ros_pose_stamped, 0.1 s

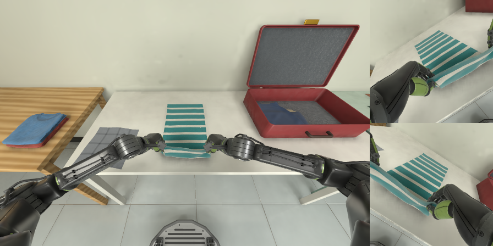R 437 -112 90, 2 22 -98, 99 10 4, 0, tips 18 47 122, 24 57 126, 3 51 124, -13 48 122, -28 50 109. L 442 111 89, 1 -22 -98, -99 11 -4, 0, tips 20 -50 121, 25 -59 127, 4 -51 123, -13 -50 122, -28 -51 109. Base. Head 0 46. Camera 103 0 626, 69 0 -72, 0 -100 0
right_pose: {position: {x: 0.4367, y: -0.1117, z: 0.0904}, orientation: {x: -0.665, y: -0.738, z: -0.086, w: 0.067}}
right_gripper: {position: 0.0000}
right_thumb: {thumb_x: 0.0181, thumb_y: 0.0472, thumb_z: 0.1220}
right_index: {index_x: 0.0240, index_y: 0.0569, index_z: 0.1265}
right_middle: {middle_x: 0.0032, middle_y: 0.0511, middle_z: 0.1237}
right_ring: {ring_x: -0.0128, ring_y: 0.0483, ring_z: 0.1218}
right_little: {little_x: -0.0280, little_y: 0.0498, little_z: 0.1093}
left_pose: {position: {x: 0.4424, y: 0.1113, z: 0.0893}, orientation: {x: 0.662, y: -0.741, z: 0.087, w: 0.070}}
left_gripper: {position: 0.0000}
left_thumb: {thumb_x: 0.0201, thumb_y: -0.0495, thumb_z: 0.1210}
left_index: {index_x: 0.0249, index_y: -0.0587, index_z: 0.1266}
left_middle: {middle_x: 0.0039, middle_y: -0.0514, middle_z: 0.1235}
left_ring: {ring_x: -0.0128, ring_y: -0.0497, ring_z: 0.1218}
left_little: {little_x: -0.0277, little_y: -0.0513, little_z: 0.1093}
base: {forward: 0.0000, left: 0.0000, turn_left: 0.000}
head: {pan: 0.001, tilt: 0.801}

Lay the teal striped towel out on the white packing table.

right_pose: {position: {x: 0.4407, y: -0.1115, z: 0.0843}, orientation: {x: -0.669, y: -0.735, z: -0.051, w: 0.100}}
right_thumb: {thumb_x: 0.0204, thumb_y: 0.0741, thumb_z: 0.1068}
right_index: {index_x: 0.0192, index_y: 0.0347, index_z: 0.1163}
right_middle: {middle_x: 0.0048, middle_y: 0.0452, middle_z: 0.1204}
right_ring: {ring_x: -0.0128, ring_y: 0.0487, ring_z: 0.1218}
right_little: {little_x: -0.0279, little_y: 0.0503, little_z: 0.1093}
left_pose: {position: {x: 0.4464, y: 0.1114, z: 0.0840}, orientation: {x: 0.666, y: -0.738, z: 0.050, w: 0.101}}
left_thumb: {thumb_x: 0.0195, thumb_y: -0.0737, thumb_z: 0.1067}
left_index: {index_x: 0.0197, index_y: -0.0362, index_z: 0.1167}
left_middle: {middle_x: 0.0046, middle_y: -0.0467, middle_z: 0.1209}
left_ring: {ring_x: -0.0128, ring_y: -0.0496, ring_z: 0.1218}
head: {pan: 0.001, tilt: 0.799}
